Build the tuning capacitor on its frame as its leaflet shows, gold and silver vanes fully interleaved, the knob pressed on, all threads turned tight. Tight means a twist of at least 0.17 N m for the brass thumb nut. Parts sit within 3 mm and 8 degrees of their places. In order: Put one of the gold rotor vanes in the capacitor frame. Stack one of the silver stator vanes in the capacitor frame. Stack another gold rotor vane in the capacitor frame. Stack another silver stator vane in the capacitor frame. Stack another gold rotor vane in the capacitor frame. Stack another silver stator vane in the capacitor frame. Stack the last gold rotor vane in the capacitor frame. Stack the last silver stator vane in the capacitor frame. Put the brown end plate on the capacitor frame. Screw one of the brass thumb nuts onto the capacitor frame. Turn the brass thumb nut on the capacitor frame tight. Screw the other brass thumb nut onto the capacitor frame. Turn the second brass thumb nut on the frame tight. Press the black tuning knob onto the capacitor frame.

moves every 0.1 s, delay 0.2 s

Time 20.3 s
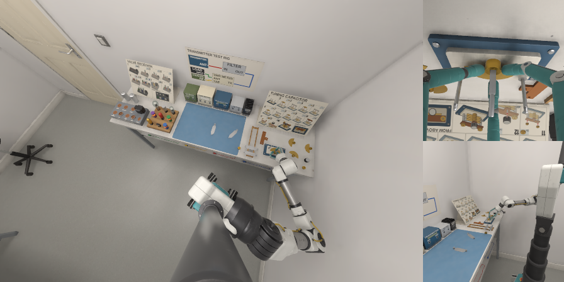C568 R623764335515580559423472558026t500476699i519511699m489506697e621706202

R497448500t500483500i515508500m481511501
R488443501t500483500i515508500m483510500
R476448502t500483500i515509500m484509500
R458466503t500483500i515509500m484509500
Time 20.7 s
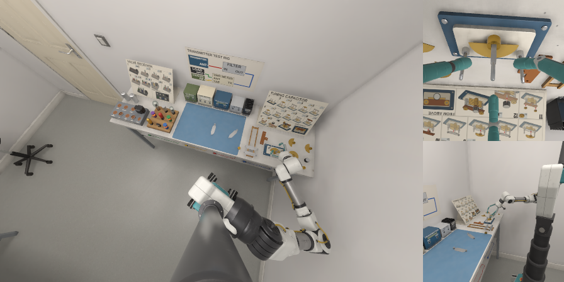C568 R622748335515579559423472558077t500453699i538522699m463522699e624701203

R442484505499500500500t500484500i515509500m485509500
R432496506499501501500t500484500i515508500m485509500
R431500507499502501500t500487500i513507500m487507500
R432508506499502502500t500493500
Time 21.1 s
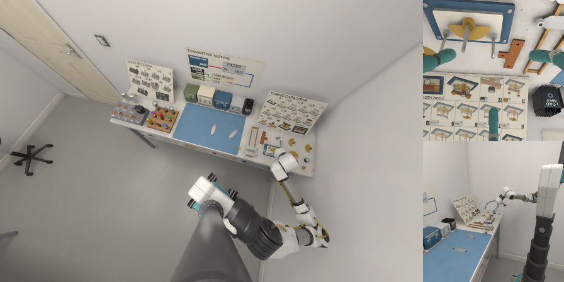C568 R605740336515580558423472558123t500430700i558533700m442533700e623705212

R437518505499502501500t500499500
R448532504499502502500m499501500
R462541503499503501500e478523504
R477539501
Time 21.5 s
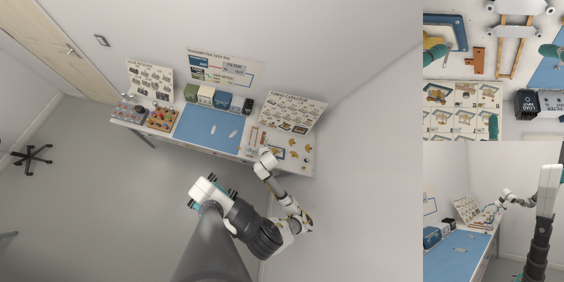C568 R583746337515581557426472561139t500424700i566538700m435538700e613717222

R488530500500501501500
R495517500
hold
R499501500
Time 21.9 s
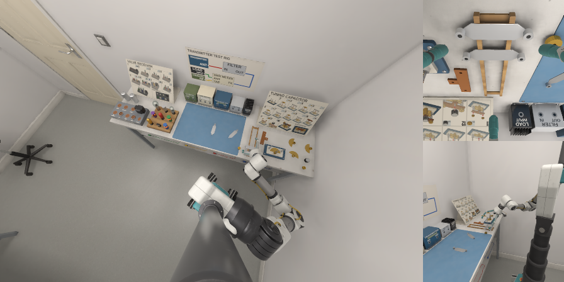C568 R577758338515581556427471562139t500424700i566538700m434538700e609722221

hold
hold
R499506499499501500500
R499513499
R498516499
